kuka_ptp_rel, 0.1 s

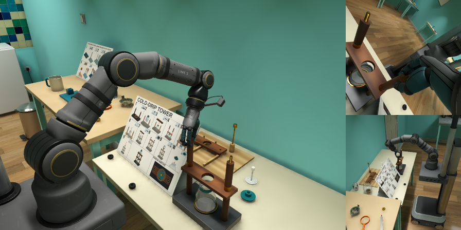R joints -7 44 -13 70 -5 101 158, 464 -56 258, 0 -1 -100, -96 -29 0, 15, tips 13 25 104, 18 53 105, 3 52 104. Torso joints 569. Base. Camera -52 -550 708, 60 67 -44, 74 -67 -1

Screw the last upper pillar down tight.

PTP_REL {A1 -0.01, A2 -0.10, A3 0.10, A4 0.23, A5 -0.12, A6 -0.20, A7 -0.43}
GRIP(0.8)
SET_thumb({thumb_x 0.2, thumb_y -5.4, thumb_z 1.9})
SET_index({index_x 0.4, index_y 3.9, index_z 1.4})
SET_middle({middle_x -0.2, middle_y 1.0, middle_z 0.9})
